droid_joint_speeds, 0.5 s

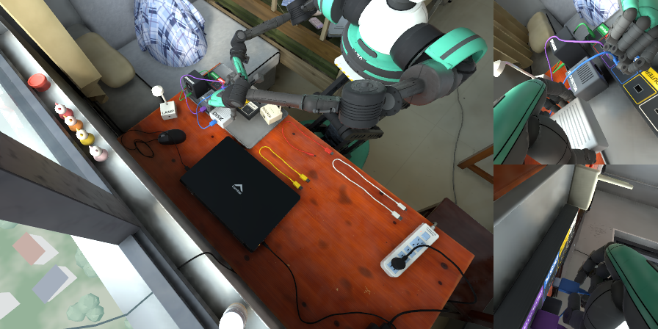R joints 1 45 4 108 107 -53 -139, 513 -240 66, 86 29 -42, -30 95 4, 4, tips 17 33 106, 18 59 108, 7 45 63, -10 42 56, -22 42 51. L joints 109 2 -115 61 -52 40 150, 575 -138 104, 2 2 -100, -27 96 1, 69, tips 16 -10 124, 21 -93 125, 3 -94 125, -13 -94 121, -28 -89 109. Torso joints 212. Base. Camera 758 409 878, -17 -37 -91, -88 48 -3

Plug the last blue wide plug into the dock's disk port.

[0.00, -0.03, 0.00, -0.03, 0.02, -0.02, -0.05, 1.00, 0.000, 0.000, 0.000, 0.000, 0.000, 0.000, 0.000, 0.000, 0.000, 0.000, 0.000, 0.000, 0.000, 0.000, 0.000, 0.00, 0.00, 0.00, 0.00, 0.00, 0.00, 0.00, 0.44, 0.000, 0.000, 0.000, 0.000, 0.000, 0.000, 0.000, 0.000, 0.000, 0.001, -0.002, -0.001, 0.000, 0.000, 0.000, 0.000, 0.000, 0.000, 0.000]
